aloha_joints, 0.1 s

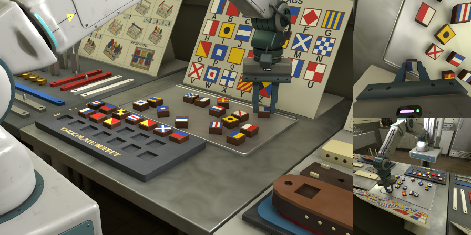R joints 1 62 7 61 -8 57 -33, 730 23 25, 1 0 -100, -62 78 -1, 29. Torso joints 528. Camera -62 -542 423, 61 68 -41, 74 -67 -2
[0.023, 1.082, 0.121, 1.058, -0.131, 1.002, -0.568, 0.26, 0.528]

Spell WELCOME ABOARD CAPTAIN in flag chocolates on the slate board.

[0.025, 1.071, 0.122, 1.060, -0.131, 1.011, -0.570, 0.00, 0.528]
